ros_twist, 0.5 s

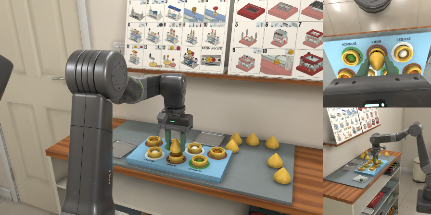R 567 -114 902, 0 0 -100, 21 98 0, 41. Base. Camera -307 -278 1385, 91 22 -35, 22 -98 -4

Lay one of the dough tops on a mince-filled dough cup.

twist: {linear: {x: -0.002, y: -0.001, z: -0.032}, angular: {x: 0.02, y: 0.00, z: 0.00}}
gripper: {position: 0.060}
cmd_vel: {linear: {x: 0.000, y: 0.000}, angular: {z: 0.000}}
